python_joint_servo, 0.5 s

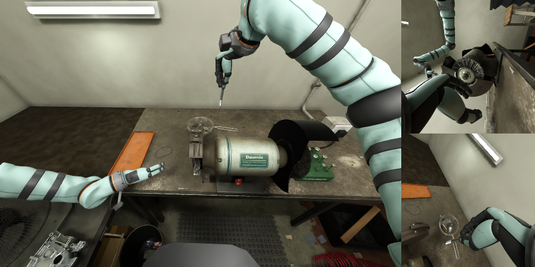R joints 95 44 -45 93 111 -114 80, 506 -50 382, 0 1 -100, 92 40 1, 2, tips 12 32 104, 18 41 104, 3 50 105. L joints 77 81 -124 126 -85 -54 141, 386 177 97, 73 -42 -54, 4 81 -58, 35, tips 13 -15 104, 18 -63 105, 4 -63 105. Torso joints 324. Base. Head 2 40. Camera 105 3 550, 73 2 -68, 3 -100 0
right.servo_j([1.650, 0.761, -0.783, 1.628, 1.942, -1.983, 1.402])
right.gripper.move(0.002)
right.move_thumb(0.012, 0.032, 0.104)
right.move_index(0.018, 0.041, 0.104)
right.move_middle(0.003, 0.050, 0.105)
left.servo_j([1.350, 1.414, -2.169, 2.206, -1.476, -0.936, 2.455])
left.gripper.move(0.035)
left.move_thumb(0.013, -0.015, 0.104)
left.move_index(0.018, -0.063, 0.105)
left.move_middle(0.004, -0.063, 0.105)
torso.move(0.324)
base.move(0.000, 0.000, 0.000)
head.move(0.031, 0.699)

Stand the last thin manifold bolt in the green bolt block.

right.servo_j([1.482, 1.026, -0.636, 1.617, 2.009, -1.981, 1.140])
right.gripper.move(0.000)
right.move_thumb(0.011, 0.041, 0.100)
right.move_index(0.017, 0.036, 0.102)
right.move_middle(0.004, 0.041, 0.101)
left.servo_j([1.272, 1.228, -2.158, 2.214, -1.615, -0.968, 2.291])
left.gripper.move(0.036)
torso.move(0.322)
